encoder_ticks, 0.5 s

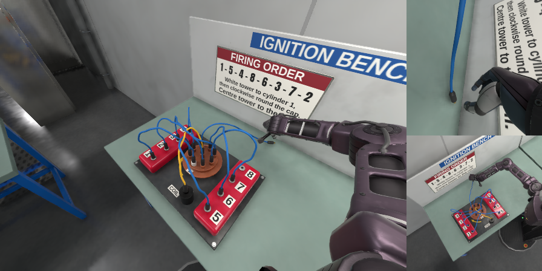R joints 84 59 -114 77 36 -45 45, 571 -454 895, -1 -52 -86, 100 -2 0, 16, tips 12 19 104, 13 59 105, 6 37 63, -8 34 55, -18 33 50. Torso joints 703. Base. Camera 130 -21 1425, 68 -15 -72, -22 -98 0
2998,2719,753,2926,2461,1539,2565,16,12,19,104,13,59,105,6,37,63,-8,34,55,-18,33,50,703,0,0,2048

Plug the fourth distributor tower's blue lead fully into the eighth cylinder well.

2927,2681,762,2853,2419,1580,2614,12,13,24,103,13,54,104,6,36,63,-9,34,55,-17,33,49,703,0,0,2048
